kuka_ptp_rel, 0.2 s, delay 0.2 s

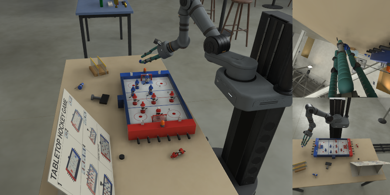R joints 59 8 46 138 127 70 -90, 443 -498 64, 70 -45 -55, -22 60 -77, 35. Torso joints 708. Base. Camera 732 943 739, -17 -82 -55, -98 20 1

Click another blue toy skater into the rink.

PTP_REL {A1 -0.49, A2 -0.47, A3 -2.52, A4 -0.71, A5 0.99, A6 -5.99, A7 11.62}
GRIP(29.1)
